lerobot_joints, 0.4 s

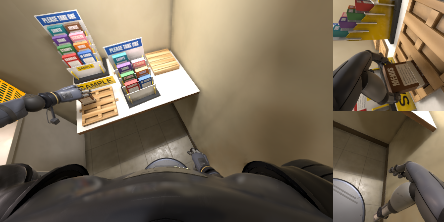R joints -57 12 -15 132 -12 -39 21, 174 -142 751, -6 11 -99, 100 8 -5, 96, tips 15 -12 123, 21 106 124, 4 106 125, -13 107 122, -28 104 102. L joints 60 84 -92 87 163 -18 -146, 541 503 906, 66 26 -70, -37 93 0, 69, tips 15 -5 124, 24 -90 125, 7 -90 125, -10 -40 63, -21 -39 57. Torso joints 742. Base. Camera 117 0 1437, 50 -1 -87, -2 -100 0
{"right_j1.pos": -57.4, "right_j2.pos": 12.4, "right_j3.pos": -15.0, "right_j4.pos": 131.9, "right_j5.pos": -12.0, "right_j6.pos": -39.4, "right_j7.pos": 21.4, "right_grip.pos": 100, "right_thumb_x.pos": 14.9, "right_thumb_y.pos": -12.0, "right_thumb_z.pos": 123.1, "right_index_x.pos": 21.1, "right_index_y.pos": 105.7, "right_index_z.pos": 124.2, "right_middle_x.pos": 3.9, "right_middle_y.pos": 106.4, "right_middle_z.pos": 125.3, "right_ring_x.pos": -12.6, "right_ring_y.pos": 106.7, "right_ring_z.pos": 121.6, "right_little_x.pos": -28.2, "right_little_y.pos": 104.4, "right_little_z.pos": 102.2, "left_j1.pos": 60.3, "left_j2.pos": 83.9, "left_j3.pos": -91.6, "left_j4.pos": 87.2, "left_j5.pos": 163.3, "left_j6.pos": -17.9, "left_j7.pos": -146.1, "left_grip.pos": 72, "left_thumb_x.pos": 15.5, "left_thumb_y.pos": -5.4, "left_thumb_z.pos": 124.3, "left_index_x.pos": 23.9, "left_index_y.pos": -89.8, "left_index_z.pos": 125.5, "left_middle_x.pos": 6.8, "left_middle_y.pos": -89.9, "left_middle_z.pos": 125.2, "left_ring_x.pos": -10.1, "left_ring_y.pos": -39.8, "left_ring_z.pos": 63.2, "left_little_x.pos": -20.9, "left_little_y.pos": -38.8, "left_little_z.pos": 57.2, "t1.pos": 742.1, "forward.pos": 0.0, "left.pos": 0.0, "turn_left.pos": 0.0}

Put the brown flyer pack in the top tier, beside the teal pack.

{"right_j1.pos": -57.4, "right_j2.pos": 12.4, "right_j3.pos": -15.0, "right_j4.pos": 131.9, "right_j5.pos": -11.9, "right_j6.pos": -39.4, "right_j7.pos": 21.4, "right_grip.pos": 100, "right_thumb_x.pos": 14.9, "right_thumb_y.pos": -12.0, "right_thumb_z.pos": 123.1, "right_index_x.pos": 21.1, "right_index_y.pos": 105.6, "right_index_z.pos": 124.3, "right_middle_x.pos": 3.9, "right_middle_y.pos": 106.3, "right_middle_z.pos": 125.3, "right_ring_x.pos": -12.6, "right_ring_y.pos": 106.7, "right_ring_z.pos": 121.6, "right_little_x.pos": -28.2, "right_little_y.pos": 104.3, "right_little_z.pos": 102.2, "left_j1.pos": 73.1, "left_j2.pos": 86.7, "left_j3.pos": -94.0, "left_j4.pos": 95.5, "left_j5.pos": 128.6, "left_j6.pos": -19.2, "left_j7.pos": -108.3, "left_grip.pos": 56, "left_thumb_x.pos": 15.9, "left_thumb_y.pos": -20.8, "left_thumb_z.pos": 124.1, "left_index_x.pos": 22.9, "left_index_y.pos": -80.3, "left_index_z.pos": 125.4, "left_middle_x.pos": 5.8, "left_middle_y.pos": -80.7, "left_middle_z.pos": 124.0, "left_ring_x.pos": -10.0, "left_ring_y.pos": -40.2, "left_ring_z.pos": 58.6, "left_little_x.pos": -20.7, "left_little_y.pos": -39.4, "left_little_z.pos": 53.6, "t1.pos": 742.2, "forward.pos": -0.1, "left.pos": 0.0, "turn_left.pos": 0.0}
